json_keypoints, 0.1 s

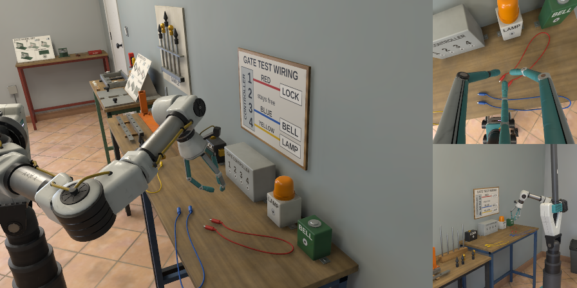R 628 -225 155, 40 8 -91, -55 -78 -31, 26, tips 0 -19 199, 17 10 199, -16 9 199. Base. Camera 390 -1188 720, 23 89 -39, 96 -27 -7
{"arm": {"points": [579.6, -234.3, 264.3, 640.6, -207.4, 161.9, 615.5, -243.1, 147.9], "thumb": [0.0, -19.3, 199.2], "index": [17.0, 9.9, 199.4], "middle": [-16.4, 9.5, 199.4]}, "base": [0.0, 0.0, 0.000]}

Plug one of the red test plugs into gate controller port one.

{"arm": {"points": [620.9, -231.7, 215.4, 649.1, -197.9, 101.4, 618.1, -231.2, 93.2], "thumb": [0.0, -19.5, 199.3], "index": [17.2, 10.2, 199.5], "middle": [-16.4, 9.3, 199.4]}, "base": [0.1, 0.2, 0.000]}
